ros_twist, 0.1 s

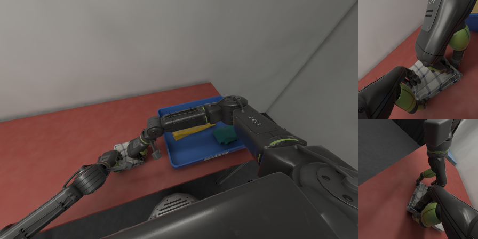R 365 90 26, 1 0 -100, -1 100 0, 1, tips 14 32 124, 19 48 125, 5 48 126, -13 47 122, -28 49 109. L 368 192 16, 3 0 -100, -100 -1 -3, 44, tips 15 -17 124, 21 -75 125, 4 -77 125, -12 -75 122, -28 -76 109. Base. Camera 94 -22 608, 60 -19 -78, -30 -96 0

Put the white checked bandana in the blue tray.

right_twist: {linear: {x: 0.000, y: 0.000, z: 0.000}, angular: {x: 0.00, y: 0.00, z: 0.00}}
right_gripper: {position: 0.000}
right_thumb: {thumb_x: 0.000, thumb_y: 0.000, thumb_z: 0.000}
right_index: {index_x: 0.000, index_y: 0.000, index_z: 0.000}
right_middle: {middle_x: 0.000, middle_y: 0.000, middle_z: 0.000}
right_ring: {ring_x: 0.000, ring_y: 0.000, ring_z: 0.000}
right_little: {little_x: 0.000, little_y: 0.000, little_z: 0.000}
left_twist: {linear: {x: 0.012, y: 0.005, z: 0.001}, angular: {x: 0.00, y: 0.00, z: 0.00}}
left_gripper: {position: 0.035}
left_thumb: {thumb_x: -0.009, thumb_y: 0.039, thumb_z: 0.001}
left_index: {index_x: 0.000, index_y: 0.000, index_z: 0.000}
left_middle: {middle_x: 0.000, middle_y: 0.000, middle_z: 0.000}
left_ring: {ring_x: 0.000, ring_y: 0.034, ring_z: -0.010}
left_little: {little_x: 0.000, little_y: 0.000, little_z: 0.000}
cmd_vel: {linear: {x: 0.000, y: 0.000}, angular: {z: 0.00}}
